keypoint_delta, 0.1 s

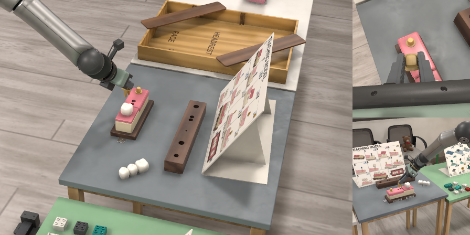R -128 1062 1521, 40 72 56, 82 -1 -57, 20. Base. Camera 1979, 2 62 79, 100 -3 0

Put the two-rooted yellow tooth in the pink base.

R535508483474498507446498539 B500500500
